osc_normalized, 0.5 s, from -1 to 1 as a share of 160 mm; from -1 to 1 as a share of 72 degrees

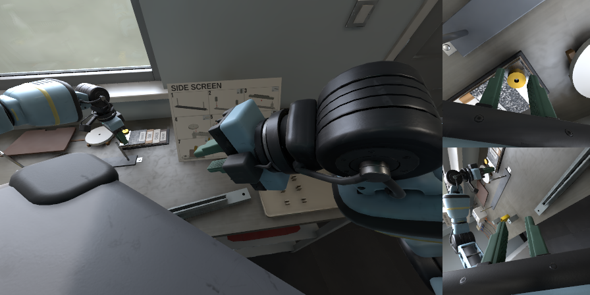R 313 138 328, -1 74 -67, 0 -67 -74, 26. L 400 643 49, 1 0 -100, 16 99 1, 34. Base. Head 29 49. Camera 172 37 553, 58 31 -75, 48 -88 0

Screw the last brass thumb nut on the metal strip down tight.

[0.000, 0.000, 0.000, 0.000, 0.000, 0.000, 0.53, -0.003, 0.004, -0.002, 0.000, -0.001, -0.091, 0.76, 0.000, 0.000, 0.000, 0.000, 0.000]
